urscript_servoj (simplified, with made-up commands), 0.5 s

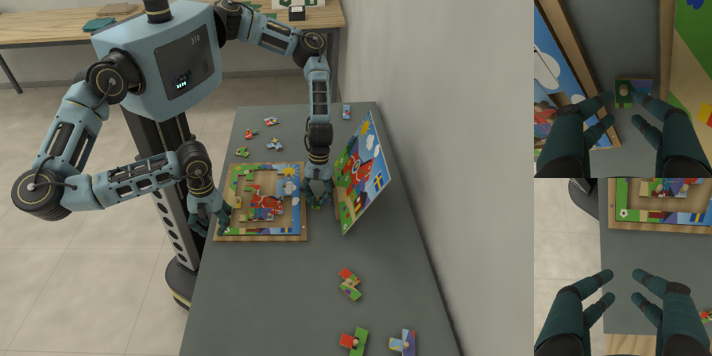R joints 22 65 -41 131 61 -93 20, 343 -247 169, 0 0 -100, 83 56 0, 24, tips 18 -20 131, 19 20 131, -19 19 131, -19 -19 131. L joints 66 32 -103 85 -107 53 76, 467 94 39, 6 -19 -98, 95 30 0, 24, tips 19 20 131, 19 -20 131, -19 -20 131, -19 20 131. Torso joints 814. Base. Camera 832 -630 855, -46 59 -67, 83 55 -8
right: servoj([0.3844, 1.1322, -0.7175, 2.2895, 1.0699, -1.6271, 0.3509])
right: rq_move(201)
right: set_thumb([0.018, -0.020, 0.131])
right: set_index([0.019, 0.020, 0.131])
right: set_middle([-0.019, 0.019, 0.131])
right: set_ring([-0.019, -0.019, 0.131])
left: servoj([1.1588, 0.5551, -1.7958, 1.4851, -1.8682, 0.9191, 1.3348])
left: rq_move(201)
left: set_thumb([0.019, 0.020, 0.131])
left: set_index([0.019, -0.020, 0.131])
left: set_middle([-0.019, -0.020, 0.131])
left: set_ring([-0.019, 0.020, 0.131])
set_torso([0.814])
set_base([0.000, 0.000, 0.0000])

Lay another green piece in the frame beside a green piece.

right: rq_move(200)
right: set_middle([-0.019, 0.019, 0.130])
right: set_ring([-0.019, -0.020, 0.131])
left: servoj([1.1417, 0.5428, -1.7991, 1.4576, -1.8737, 0.9021, 1.3255])
left: rq_move(199)
left: set_thumb([0.019, 0.021, 0.131])
left: set_index([0.019, -0.021, 0.131])
left: set_middle([-0.019, -0.019, 0.131])
set_base([0.000, 0.000, -0.0002])
